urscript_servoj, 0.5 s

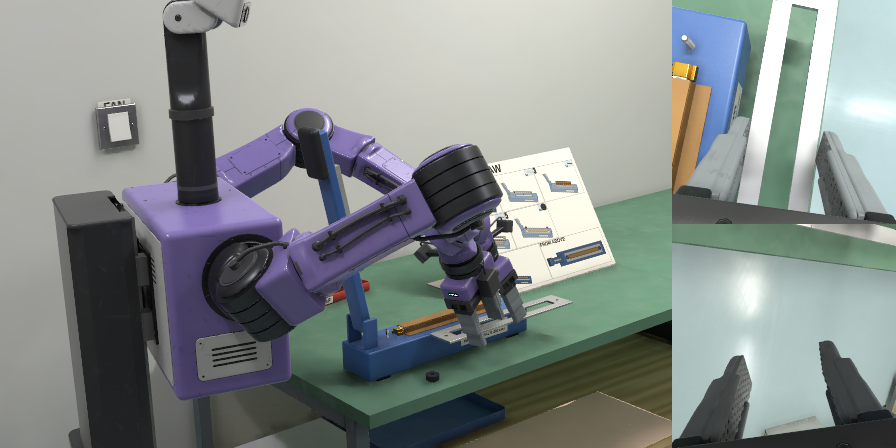R joints 128 33 54 118 74 59 -54, 497 -70 138, 38 16 -91, 78 48 41, 56. L joints 114 17 50 85 -75 -64 -80, 638 107 87, 45 11 -88, 24 -97 0, 55. Torso joints 719. Base. Camera -284 -1479 736, 34 91 -25, 93 -36 -5
servoj([2.2261, 0.5717, 0.9386, 2.0542, 1.2961, 1.0286, -0.9447]) # right
rq_move(103) # right
servoj([1.9899, 0.2972, 0.8722, 1.4822, -1.3091, -1.1217, -1.3912]) # left
rq_move(105) # left
set_torso([0.719])
set_base([0.000, 0.000, 0.0000])

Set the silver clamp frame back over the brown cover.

servoj([2.2259, 0.5733, 0.9373, 2.0559, 1.2937, 1.0271, -0.9428]) # right
servoj([2.2140, 0.5974, 0.7811, 1.9300, -1.4032, -1.1522, -1.2728]) # left
rq_move(134) # left
set_base([0.000, 0.000, 0.0002])
